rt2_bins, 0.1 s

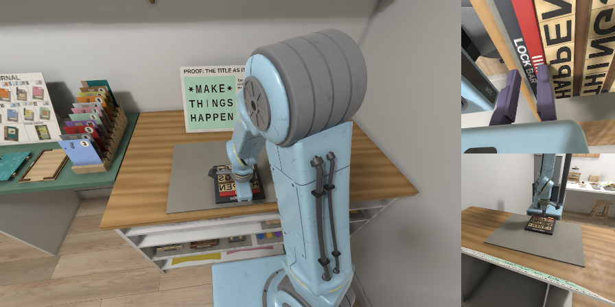R 379 98 51, 1 0 -100, 100 0 1, 22. Camera 20 175 619, 68 -8 -72, -12 -99 0

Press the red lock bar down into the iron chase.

0 128 123 146 128 128 128 36
